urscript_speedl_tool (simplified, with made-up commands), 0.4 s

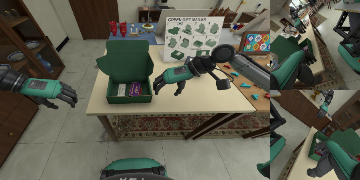R 141 348 271, -3 100 4, -99 -4 10, 70, tips 15 4 125, 21 89 126, 4 89 125, -13 89 121, -27 91 108. L -283 354 207, 3 100 4, -98 4 -18, 51, tips 15 -14 124, 21 -80 125, 4 -80 125, -12 -81 122, -27 -82 109. Base. Head -3 43. Camera 1282, 1 77 63, 100 -1 0

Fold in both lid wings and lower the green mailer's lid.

right: speedl(in_tool([-0.064, -0.024, 0.000, -0.34, -0.33, -0.25]), a=5)
right: rq_move(98)
right: set_thumb([0.000, 0.012, 0.000])
right: set_index([-0.001, -0.009, 0.000])
right: set_middle([0.000, -0.009, 0.000])
right: set_ring([0.000, -0.010, 0.000])
right: set_little([0.000, -0.012, 0.000])
left: speedl(in_tool([-0.136, -0.095, 0.008, 0.36, -0.36, 0.27]), a=5)
left: rq_move(133)
left: set_thumb([0.002, -0.007, 0.000])
left: set_index([0.000, 0.004, 0.000])
left: set_middle([0.000, 0.000, 0.000])
left: set_ring([0.000, 0.003, 0.000])
left: set_little([0.000, 0.000, 0.000])
set_base([0.000, 0.000, 0.000])
set_head([0.00, 0.00])
